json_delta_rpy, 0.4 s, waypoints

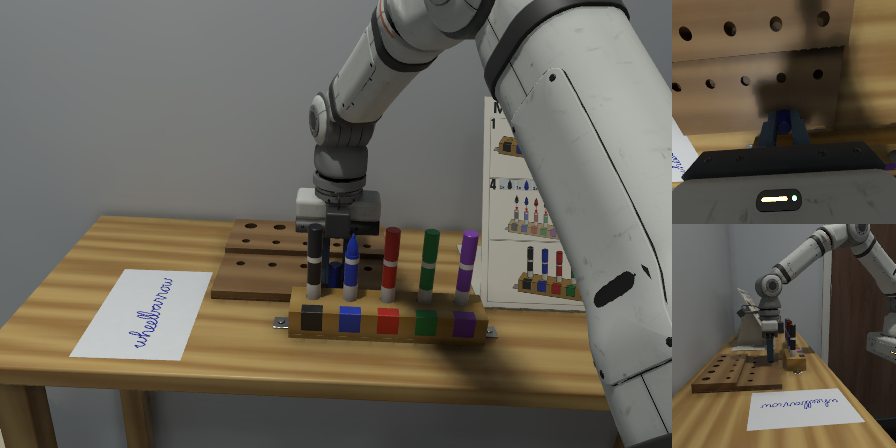R 670 170 34, 0 0 -100, -6 -100 0, 18. Base. Camera -69 219 463, 90 -6 -43, -4 -100 4

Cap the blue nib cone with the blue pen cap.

{"arm": {"position": {"x": -10.7, "y": -2.4, "z": 87.1}, "rotation": {"roll": 0.0, "pitch": -0.1, "yaw": 0.0}, "grip": 0.00}, "base": {"forward": -0.1, "left": 0.0, "turn_left": 0.0}}
